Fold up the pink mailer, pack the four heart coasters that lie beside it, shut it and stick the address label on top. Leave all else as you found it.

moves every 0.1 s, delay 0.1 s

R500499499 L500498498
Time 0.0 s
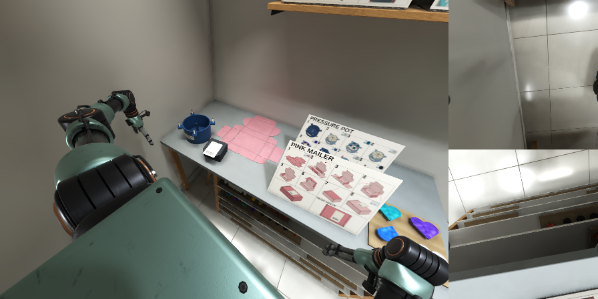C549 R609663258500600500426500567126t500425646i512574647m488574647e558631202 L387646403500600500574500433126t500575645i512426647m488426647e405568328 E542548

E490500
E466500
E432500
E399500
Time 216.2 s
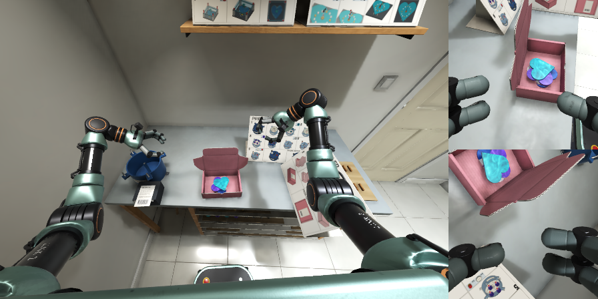C549 R543615373440579509429442540028t500477630i512522631m488523631e576602295 L432622361581557516518502402054t500536634i512465635m488465634e404605276 E497548

R500521499e499520501 L500521499e501521502
R500518499e499519502 L501518499e501519503
R500511499e499512502 L501510499e501512503
hold
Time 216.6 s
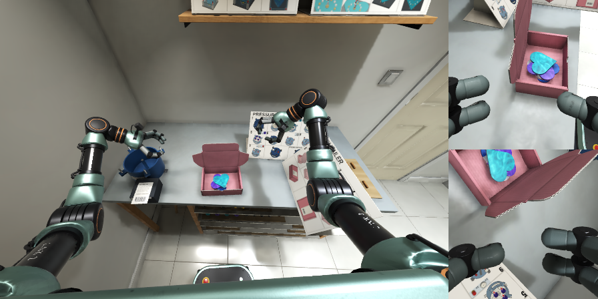C549 R543616373440579509429442540028t500477630i512522631m488523631e576602295 L432622361581557516518502402054t500536634i512465635m488465634e404604276 E497548

hold
hold
hold
R500500499499501501500 L501501499i500501499m500501499
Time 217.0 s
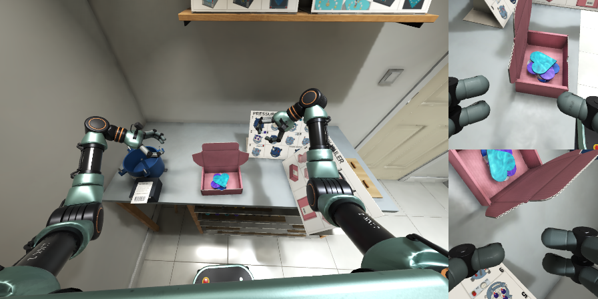C549 R543615373440579509429442540028t500477630i512522631m488523631e576603295 L432621361581557516518502402054t500536634i512465635m488465634e404605276 E497548

R495503500493505503500 L506504502500500503500t500491496i500509496m500509496
R489507501487509506500 L512508504499500506500t500488496i500512496m500512496
R483510501481513509500 L518512507499501509500
R481512502478516511500 L521516509498501511500
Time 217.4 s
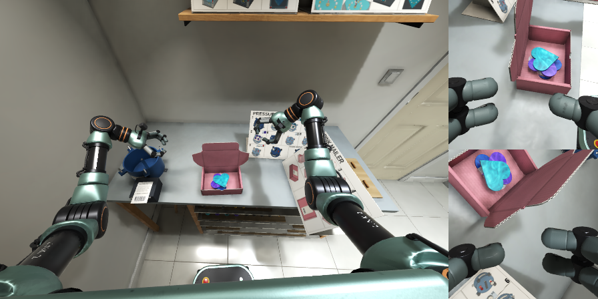C549 R540617373436576505437444553028t500477630i512522631m488523631e575602296 L435624363578561515518502402036t500527630i512474631m488474631e406606277 E497548

R479513502476517511500 L523518510498501512500t500497500i500500499m500500499
R479513502476517511500 L525518510498500513500i500501500m500501500
R479512502476517510500 L525518509499500513500t500499500
R479512501476516510500 L525518508499500513500
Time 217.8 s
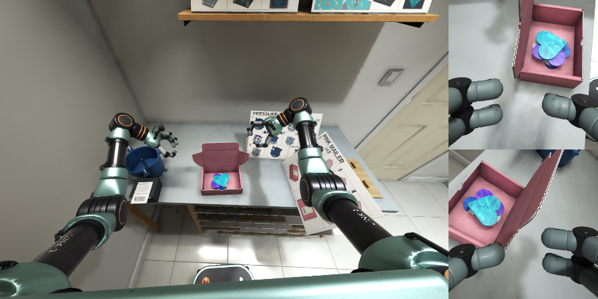C549 R531623374425566497461460583028t500477630i512522631m488523631e571601297 L445632367566574513517502401030t500523630i512477630m488477630e417607282 E497548

R479513501476516511500 L525518507499500513500
R479513502476516511500 L524517507498500513500
R481511502478515509500 L520514506499500511500
R485508501482512507500 L516510504499500509500
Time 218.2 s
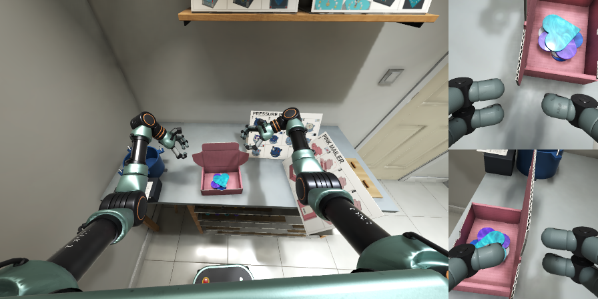C549 R522628375415552494486488598028t500477630i512522631m488523631e568600298 L454640371552585511516503401029t500523630i512477631m488477630e430607286 E497548

R491505499490507504500 L509506501500500506500
hold
hold
hold
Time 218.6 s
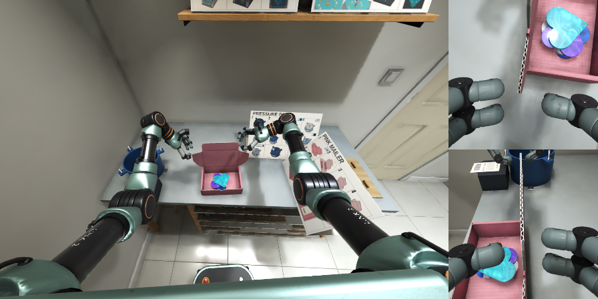C549 R518630376412547496495500600028t500477630i512522631m488523631e566600298 L457643372546588510515504401029t500523630i512477631m488477630e435606287 E497548

R489504498
R479510497501501500500t500505500i500495500m500496500
R472513496t500506500m500495500
R475511497i500495500m500495500
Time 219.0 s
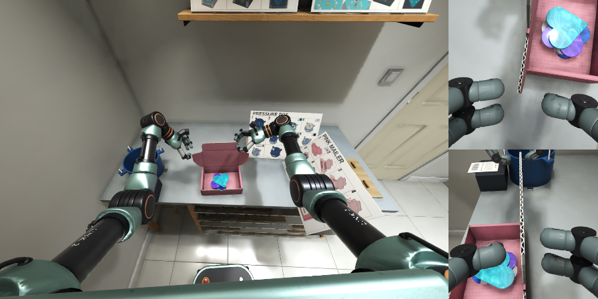C549 R513633375412547496496500600024t500479630i512520631m488521631e564601298 L457643372546588510516504401029t500523630i512477631m488477630e435606287 E497548

R484506497t500503500i500494500m500495500
Rt500502500i500495500m500495500
Rt500503500i500494500m500495500
Rt500503500i500494500m500495500
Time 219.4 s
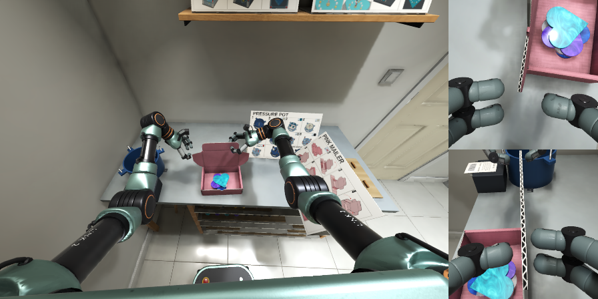C549 R507636375412547497496499600014t500483630i512513631m488515631e560603297 L457643372546588510516504401029t500523630i512477631m488477630e436606287 E497548

Rt500504500i500494500m500495500
R500499499t500504500i500494500m500495500
Rt500504499i500495499m500495499
Rt500504499m500495499
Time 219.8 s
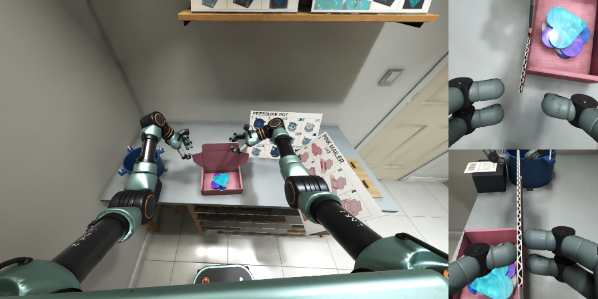C549 R508636375412547497496499600003t500488630i512507631m488509631e560602297 L457643372546588510516504401029t500523630i512477631m488477630e436606287 E497548

Rt500502498i500497498m500498499
Rt500508494i500493495m500495496
Rt500513490i500488492m500491493
Rt500514490i500487492m500490493
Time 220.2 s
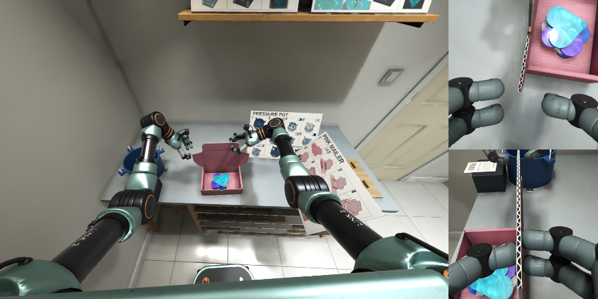C549 R508636375412547497496499600000t500490628i512505630m488505629e560602297 L457643372546588510516504401029t500523630i512477631m488477630e436606287 E497548

Rt500514491m500490495
hold
Ri500486492m500490494
R500498498502500500500
R500499495509500500500
R501500492517500500500
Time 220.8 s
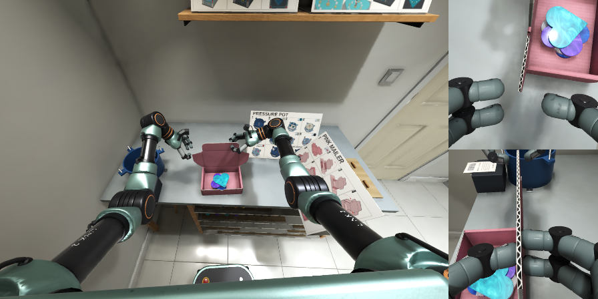C549 R507636375412547498496497600000t500490629i512505631m488505629e560605295 L457643372546588510516504401029t500523630i512477631m488477630e436606287 E497548

R501500489524500501500
R501501489527499501500
R501503490529499501500
R501504491530500501500 L500499500
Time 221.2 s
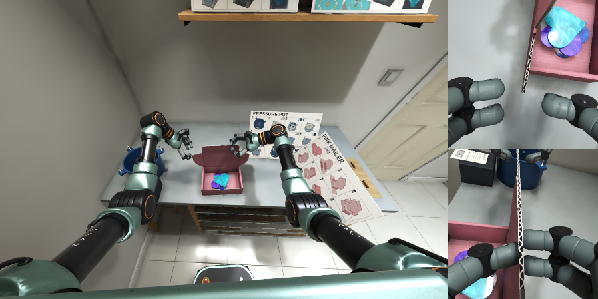C549 R508636372411544513496464593000t500490629i512506631m488505629e562616283 L457643372546588510516504401029t500523630i512477631m488477630e436606287 E497548

R501506491530500501500
R500507491530500501500
R500508492530500501500
R500509493530500501500
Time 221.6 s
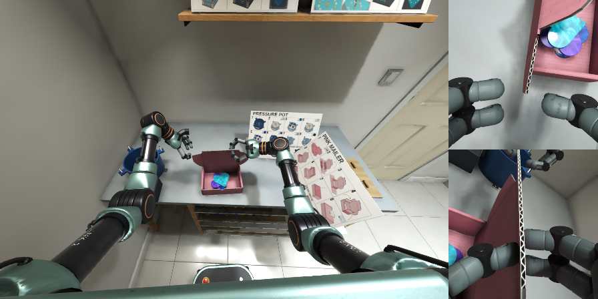C549 R508637370410535528497433574000t500490629i512506631m488505629e563622274 L457643372546588510516504401029t500523630i512477631m488477630e436606288 E497548

R500510495531500501500
R500510496530500500500
R500510496530500500500
R500510497531500501500
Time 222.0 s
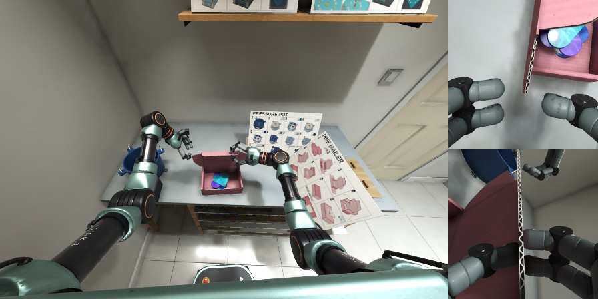C549 R508639368410519539498409541000t500490629i512506631m488505629e563626265 L457643372546588511516504401029t500523630i512477631m488477630e435606288 E497548

R500511498530500501500
R500511499529501501500i500485490
R500509499526501501500
R500508500521501501500
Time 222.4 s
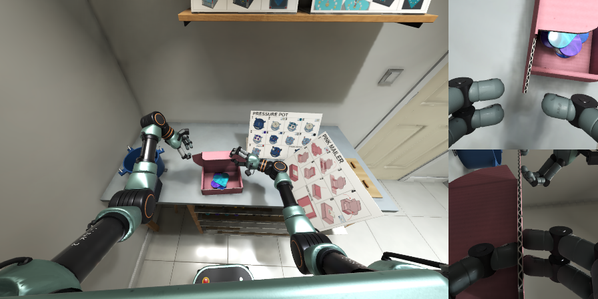C549 R508643367410498543500400495000t500491629i512505631m488505630e562627264 L457643372546588511516504401029t500523630i512477631m488477630e435606288 E497548

R500503500506500500500
R500498500491500499500
R500495500480500498500
R500493500475500498500t500510493i500489493m500492495
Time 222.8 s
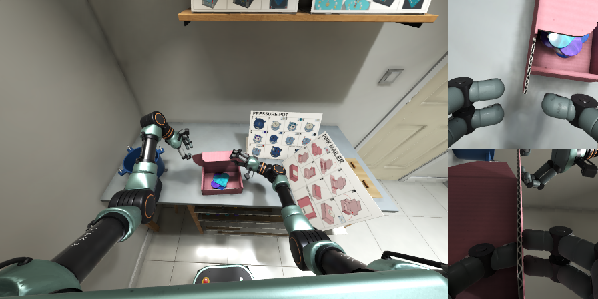C549 R508643367410494543501401489000t500491629i512505631m488505630e562626265 L457643372546588510516504401029t500523630i512477631m488477630e435606288 E497548

R500492501472500498500t500504498i500496498m500497499
R500492503471501499500t500499500i500501500m500501500
R500492504472501499500t500498500i500502500m500502500
R501492503474500499500t500497500i500503500m500503500
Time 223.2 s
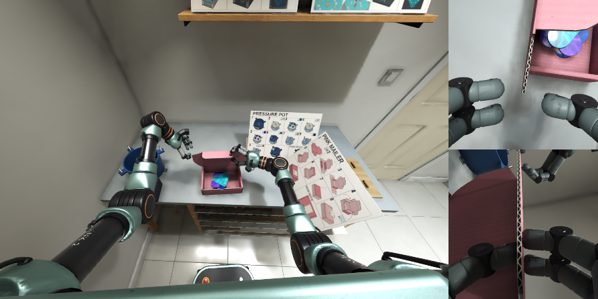C549 R508641368410512542499403526000t500490629i512506631m488506630e563627264 L457643372546588510516504401029t500523630i512477631m488477630e435606288 E497548

R508490500476500499500t500496500i500504500m500504500
R517489495480500499500t500488501i500514499m500513500
R526487491488500500500t500489500i500515499m500513500
R528489488i500510500
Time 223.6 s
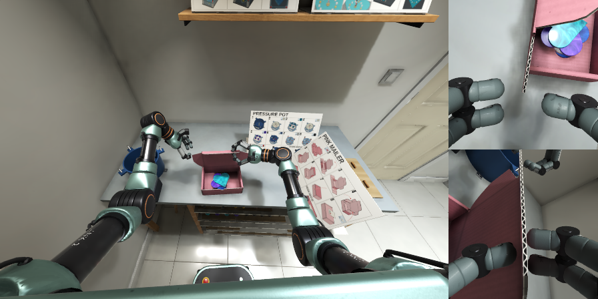C549 R513637367410528534497419559017t500481630i512516631m488515630e568625267 L457643372546588510516504401029t500523630i512477631m488477630e436606287 E497548

R520493491
hold
hold
hold
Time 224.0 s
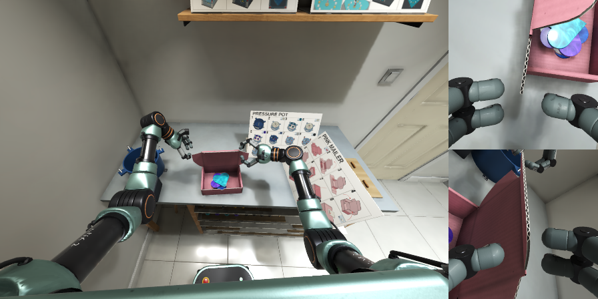C549 R519635365410528534498420560029t500476629i512522631m488522630e572625266 L457642372546588510516504401029t500523630i512477631m488477630e435606288 E497548

hold
hold
R507497501494502496500 L501499498
R513496505487504492500
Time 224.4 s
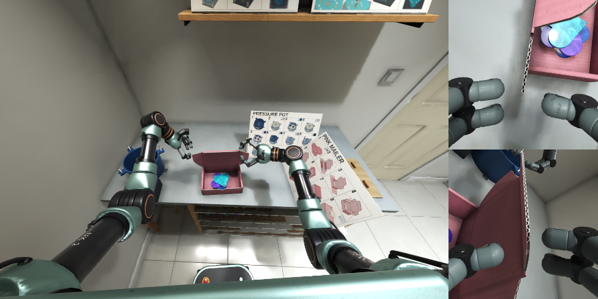C549 R519635365410528534498420560029t500476629i512522631m488522630e573625265 L457643372546588510516504401029t500523630i512477631m488477630e436606287 E497548

R516499511481506488500 L501500499
R515504513478508487500
R512506513477509486500 L500500499
R510508511477509486500 L500500498
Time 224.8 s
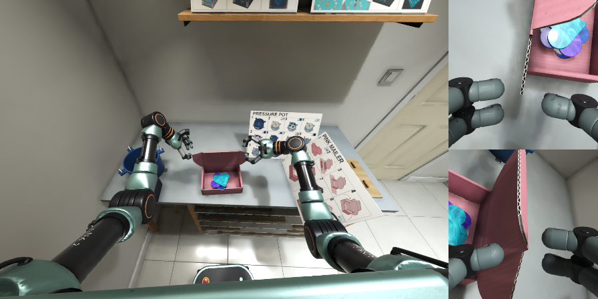C549 R525636369418549532493438578029t500476629i512522631m488522630e573622272 L458643372546588510516504401029t500523630i512477631m488477630e436606288 E497548

R509507510477510486500
R509508507478510486500 L501499498500500499500
R510506505478511485500 L501499499
R510506504478511485500 L501500499
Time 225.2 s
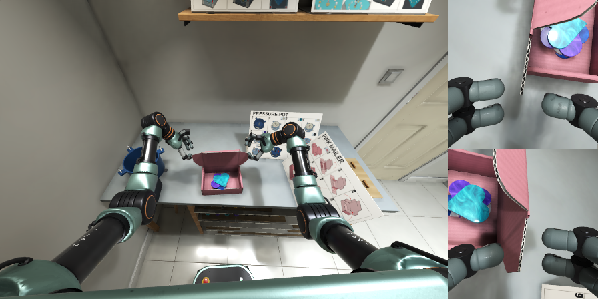C549 R530641374436574520496471596029t500476629i512522631m488522630e567614285 L458643372547588510516503401029t500523630i512477631m488477630e436607287 E497548

R508504502482510487500
R506503501486508489500
R503501500491505493500
hold
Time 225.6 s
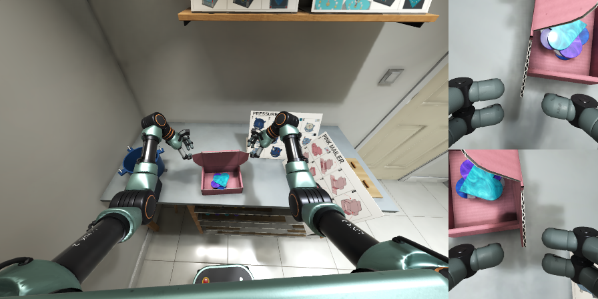C549 R533643374451587508506493600029t500476629i512522631m488522630e563609291 L458643372547588510516503401029t500523630i512477631m488477630e436607287 E497548

hold
hold
hold
R494511500 L506510499
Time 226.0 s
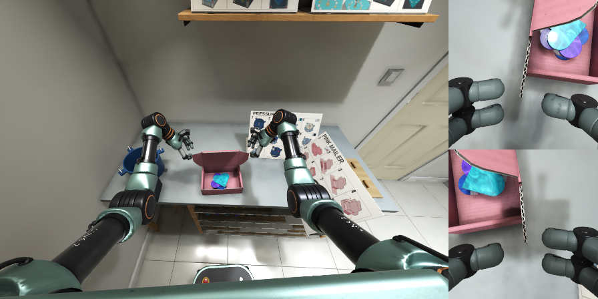C549 R534643375453588506507497600029t500476629i512522631m488522630e562608293 L458643372547588510516503401029t500523630i512477631m488477630e436607287 E497548

R489522500t500505500i500496500m500496500 L511521500500500501500t500497500i500504500m500504500
R486527499t500506500i500495500m500495500 L514527500t500496500i500505500m500505500
R487523500i500495500 L513523501t500496500i500505500
R491515500t500503500i500495500m500495500 L509515500t500497500i500505500m500505500
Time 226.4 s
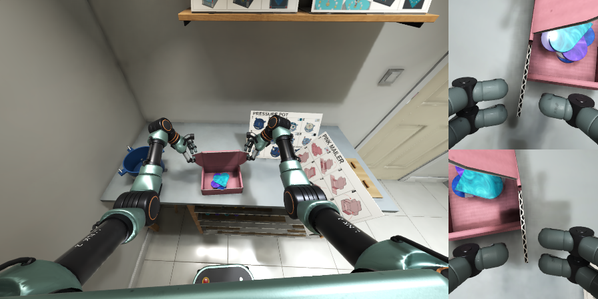C549 R529653375453588506507497600020t500481629i512518631m488518630e559608292 L463653372546588510516503401021t500520630i512482631m488481630e439607286 E497548

R496505499t500502500i500495500m500495500 Lt500497500i500505500m500505500
Rt500503500i500495500m500495500 Lt500497500i500505500m500505500
Rt500503500i500495500m500495500 Lt500497500i500505500m500505500
Rt500504500i500495500m500495500 L500499498t500496499i500505500m500505500
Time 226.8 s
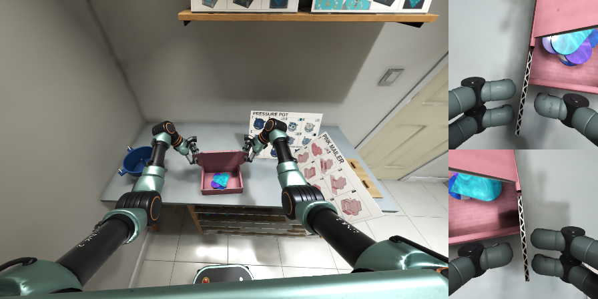C549 R528655375453588506507496600011t500484630i512512631m488512630e558609292 L464655372546588510516503401012t500516630i512487631m488487630e440607286 E497548

Rt500504500i500495500m500495500 Lt500496499i500505500m500505500
Rt500504500i500495500m500495500 Lt500496500i500505500m500505500
Rt500504500i500495500m500495500 Lt500496500i500505500m500505500
Rt500504500m500498500 Lt500496500i500504500m500505500
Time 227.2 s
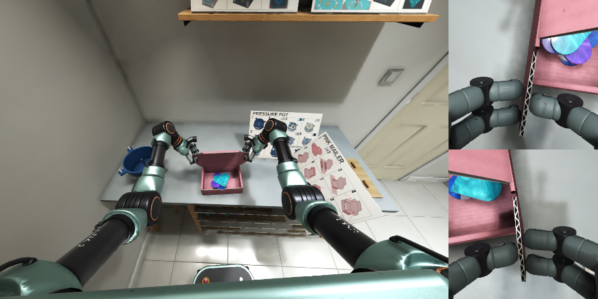C549 R528655375453588506507497600001t500489630i512507631m488507631e558608292 L464655372546588510516503401002t500512630i512493631m488492631e440607286 E497548

Rt500500499i500499499 Lt500500499i500500499m500501500
Rt500502498i500498498m500498499 Lt500499498i500501498m500501498
Rt500503496i500497497m500496497 L500499499t500497497i500502498m500503497
Rt500505497i500496498 Lt500495497i500503498
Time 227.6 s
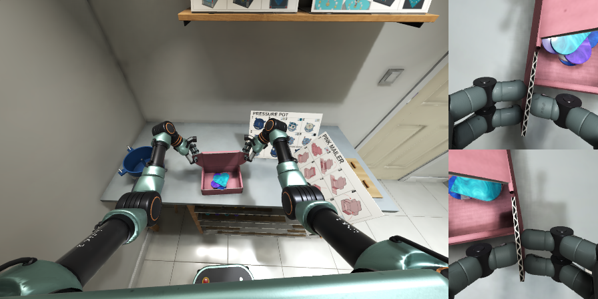C549 R528655375453588506507497600000t500489630i512506631m488507631e558608292 L464655372546588510516503401001t500512629i512494630m488493630e440607286 E497548

R500498498500501500500 L500498498500499500500t500496498
R500498496497506501500 L501498496497494498500t500496498i500503499m500504499
R499499494493512503500i500496498m500496499 L501499493493488497500
R498499492489517504500 L502499491490483495500m500504498
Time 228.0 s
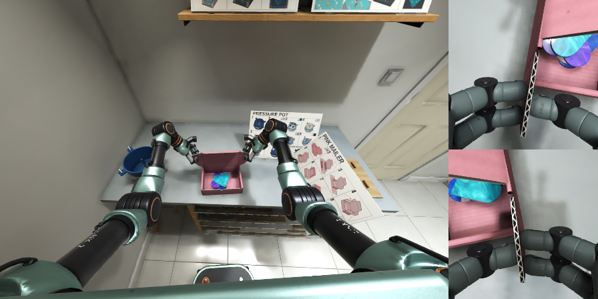C549 R528655375453588506513500599000t500490629i512505630m488507630e558609291 L464655372547588510521500402000t500511629i512495630m488493630e440608286 E497548

R497499491488520505500 L504499490489480494500t500496498i500503499
R495499491489522506500 L506499490490478493500
R494499490490523507500 L507499490490477493500
R492499491491523508500i500497499m500494497 L508499491492477492500
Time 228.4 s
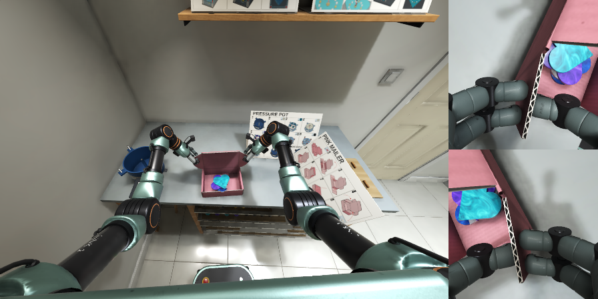C549 R527655372449585507540516590000t500490629i512505630m488508631e560611288 L465655368551585512547484413000t500511629i512496630m488492631e439611282 E497548

R492499492492523508500 L509499492493476491500m500507497
R491500492493523509500 L510499493494476491500
R490500493494524509500 L511500494494476491500
R490500493495524509500 L512500495496476490500
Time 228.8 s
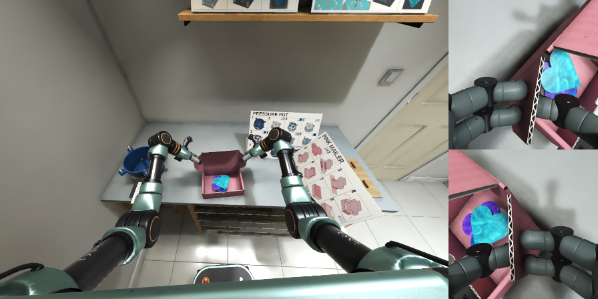C549 R525654370443580516564531571001t500489630i512506631m488507630e561617282 L467654366554581521570470435001t500511629i512495630m488492631e439617276 E497548

R490501494496524509500 L512501495497476490500
R490502494498523509500 L512501496499476491500
R489502494500524509500 L513502496501475491500
R489504492504522509500 L513504494504477492500
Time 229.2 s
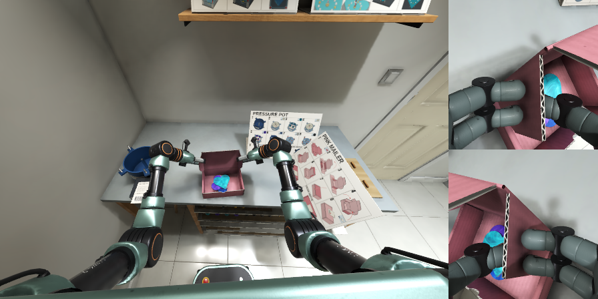C549 R522654368442575533579542545003t500487631i512507631m488507630e560623272 L471654365554575538583459463003t500513630i512493630m488493630e442623266 E497548

R490507490509520508500 L513506491509480492500
R494511485516512506500t500508495m500496499 L510511486516488495500t500493496m500505499
R496515482522505504500 L508515482522495498500
R498518480525500503500 L507518480525499500500
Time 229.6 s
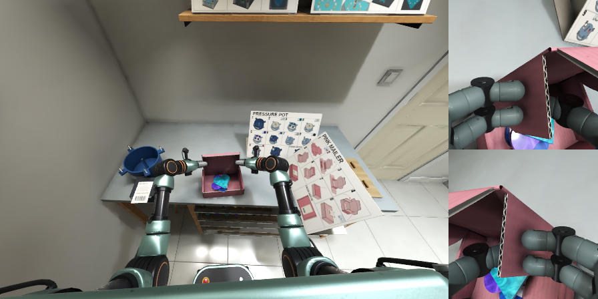C549 R520656365446562557584544532004t500486631i512507630m488507630e555630256 L473656362548562562587456476004t500514631i512493629m488493630e449629250 E497548

R498519482525499502500 L506521482525501501500
R498520485523498501500 L505522485523502501500
R497520488523498500500 L504522488522502502500
R497518490521498499500t500509493i500494500 L503520490520502502500
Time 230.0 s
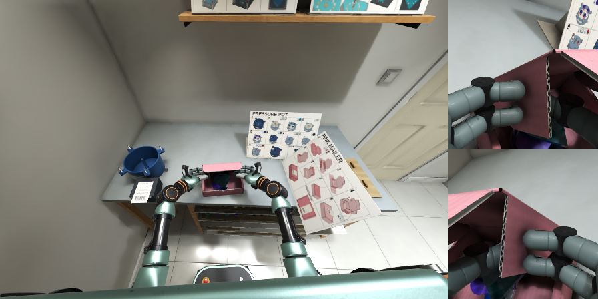C549 R520662358444537574583532546004t500486632i512508630m488507631e556632238 L474661356548538579587468463004t500514631i512493629m488492630e450632232 E497548

R498516491519498499500 L502519491519502503500
R498514492517497498500 L502518492517503503500
R498515493517496497500 L502518493517503504500
R498514494517496497500 L501518494516504505500
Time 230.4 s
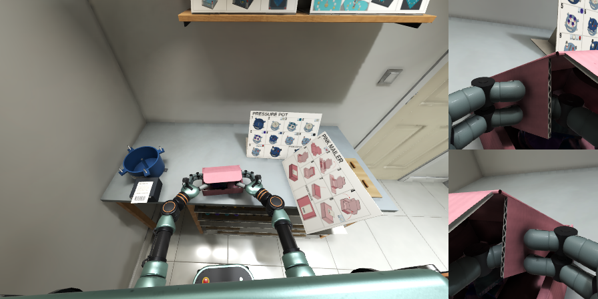C549 R520669354442516580582516555004t500487632i512509630m488507631e558632233 L474668352549515586587484453004t500514631i512493629m488492631e447632227 E497548

R499511496513497497500 L501514496512503505500m500506497
R498505498507498498500 L501508499506502503500
Rt500509493i500495501
hold
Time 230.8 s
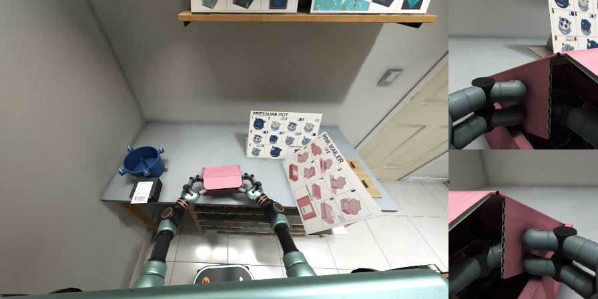C549 R521672353441507581581508558004t500487632i512508630m488508631e559632235 L474671350551508586586492450004t500514631i512493629m488493631e446632228 E497548

hold
Rt500508494i500496501 Lt500496498i500502500m500503499
Rt500507494m500496498 Lt500501500i500501500m500500501
Rt500507495 Lt500502500i500499500m500498500
Rt500506495i500497501m500497498 Lt500503499i500497500m500497500
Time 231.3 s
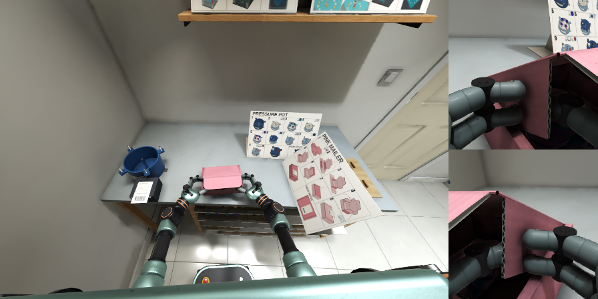C549 R521672353441507580581508559004t500487632i512508630m488508631e559632235 L474671350551508586586492450005t500515632i512493629m488492631e446632228 E497548

Lt500504499i500496500m500496499
Rm500497499 Lt500507499i500490501m500489500
Rt500505496 L501500499t500509500i500484502m500484500
Lt500506499i500484501m500484499
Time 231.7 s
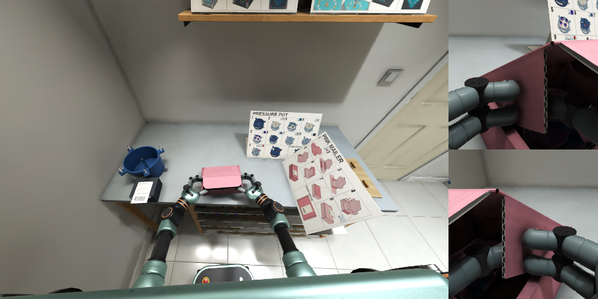C549 R520671353441507580581508559004t500487631i512508631m488508631e559632235 L474671350551508586586492449016t500520631i512487629m488487630e446632228 E497548

Lt500502499i500493501m500491500
Li500499500m500499500
Li500502500m500503500
Lm500503500
